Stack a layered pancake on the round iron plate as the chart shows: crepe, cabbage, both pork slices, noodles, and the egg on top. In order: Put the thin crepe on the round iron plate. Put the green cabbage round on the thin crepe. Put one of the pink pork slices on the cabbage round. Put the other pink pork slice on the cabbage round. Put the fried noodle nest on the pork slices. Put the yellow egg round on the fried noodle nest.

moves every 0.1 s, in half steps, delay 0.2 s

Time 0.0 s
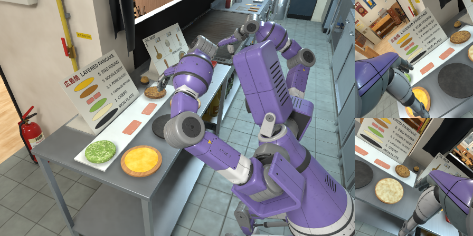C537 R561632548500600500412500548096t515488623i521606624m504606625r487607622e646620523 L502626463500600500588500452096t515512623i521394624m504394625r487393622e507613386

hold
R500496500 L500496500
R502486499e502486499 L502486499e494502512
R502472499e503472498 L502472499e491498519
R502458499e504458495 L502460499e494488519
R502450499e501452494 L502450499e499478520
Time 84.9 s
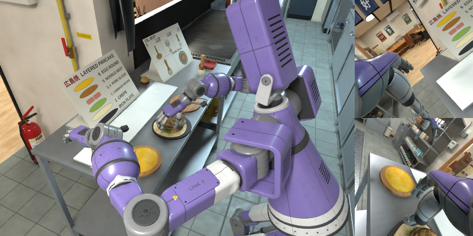C537 R491682468483598495415483450056t515512625i521582626m504583626r487583622e581649517 L420657414472594519578534447096t515512623i521394624m504394625r487393622e486625324

R456516438506490491500t500495500i500505500m500505500r500505500
R472508461504494495500
R487504482
hold
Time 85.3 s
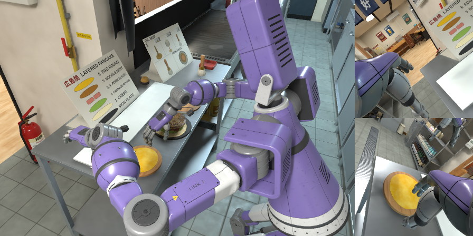C537 R481686454491600499419492442065t515507625i521587626m504587626r487588622e565650508 L420657414472594519578534447096t515512623i521394624m504394625r487393622e486625324

R500500500501500502500
hold
hold
R500518500
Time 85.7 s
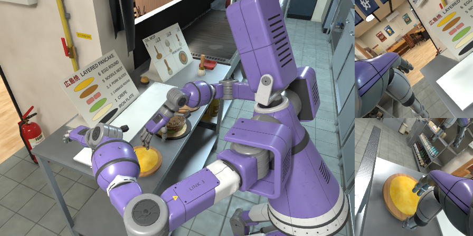C537 R480686452491600499419493441068t515505625i521589626m504588626r487589622e564650508 L420657414472594519578534447096t515512623i521394624m504394625r487393622e486625324

R500536500
R500546500e507514495
R500544500
R501538502
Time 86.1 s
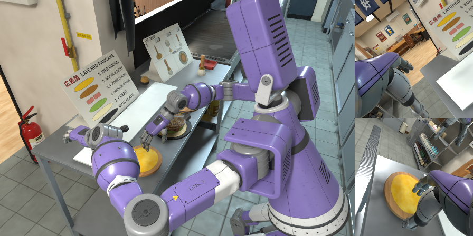C537 R480690452491600500419493441068t515505625i521589626m504588626r487589622e565652507 L420657414472594519578534447096t515512623i521394624m504394625r487393622e486625324

R503530500t500501500i500499500m500498500r500498500
R501516502t500502500i500500499m500499499
R502508503t501507500i500497500m500498499r500495500
R506506505498500501500t500503500i500497500m500496500r500497500
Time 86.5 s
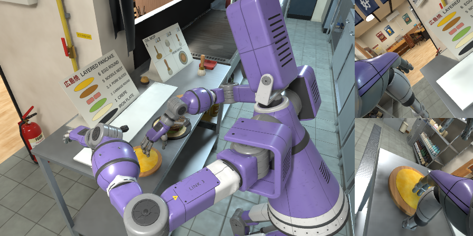C537 R480698452491600500419492441068t515505625i521588626m504588626r487588622e566655506 L420657414472594519578534447096t515512623i521394624m504394625r487393622e486625324

R506504505t500501500i500497500m500498500r500495500
R506504505t500504500i500494500m500496500r500496500
R506504505498500501500t500503500i500496500m500495500r500496500
R507504507i500495500r500497500
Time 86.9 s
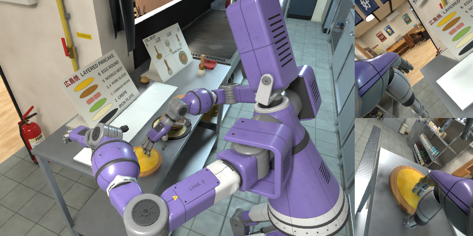C537 R480698453489599498420491441063t515509625i521588625m504587625r487584622e568656507 L420657414472594519578534447096t515512623i521394624m504394625r487393622e486625324

R507504507498500501500t500503500i500495500m500495500r500496500
R506504505497500502500i500495500m500495500
R506506505496500505500t500503500i500495500m500495500r500496500
R508506504495500506500t500504500i500495500m500495500r500497500
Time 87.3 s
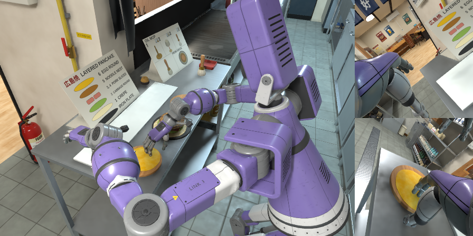C537 R481698454488599497420488441056t515513625i521584625m504584625r487579622e570656508 L420657414472594519578534447096t515512623i521394624m504394625r487393622e486625324

R508506504494500509500t500504500i500495500m500495500r500495500
R506506505493500507500t500504500i500495500m500495500
R506504505496500505500t500504500i500493500m500495500r500495500
R502504503498500504500t500504500i500495500m500495500
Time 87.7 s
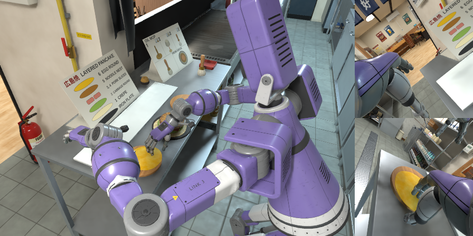C537 R483699454481598492421480442045t515518625i521578625m504578625r487574622e575658509 L420657414472594519578534447096t515512623i521394624m504394625r487393622e486625324

R501504502498500504500t499504500i500495500m500495500r500495500
Rt499505500i500495500m500495500
Rt500505500i500495500m500495500r500496500
R500502500500500497500t500505500i500494500m500495500
